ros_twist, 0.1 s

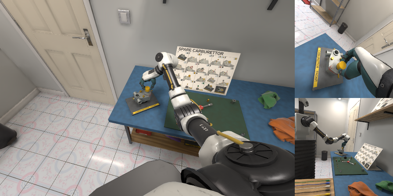R 574 -285 136, 2 6 -100, 50 86 6, 25, tips 15 28 124, 24 67 126, 7 67 125, -10 42 56, -22 41 51. Base. Head -26 49. Camera 69 -38 694, 58 -28 -76, -43 -90 0

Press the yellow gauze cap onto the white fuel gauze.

twist: {linear: {x: -0.002, y: 0.002, z: -0.006}, angular: {x: 0.00, y: 0.00, z: 0.00}}
gripper: {position: 0.010}
thumb: {thumb_x: 0.000, thumb_y: 0.000, thumb_z: 0.000}
index: {index_x: 0.000, index_y: 0.000, index_z: 0.000}
middle: {middle_x: 0.000, middle_y: 0.000, middle_z: 0.000}
ring: {ring_x: 0.000, ring_y: 0.000, ring_z: 0.000}
little: {little_x: 0.000, little_y: 0.000, little_z: 0.000}
cmd_vel: {linear: {x: 0.000, y: 0.000}, angular: {z: 0.00}}
head: {pan: 0.00, tilt: 0.00}
